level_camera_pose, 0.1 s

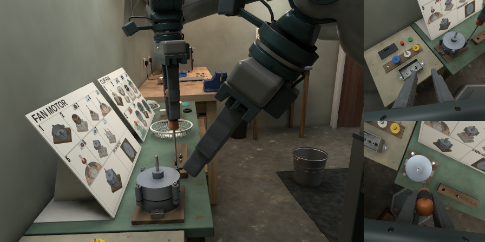R -31 173 623, 0 100 0, -26 0 97, 32. L 18 173 358, -50 82 27, 47 0 88, 35. Base. Camera 403, -2 30 95, 100 5 0
R492543406500600500474500597032 L504543339450582527547500588035 B500500500

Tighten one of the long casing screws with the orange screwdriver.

R492544406500600501539499592022
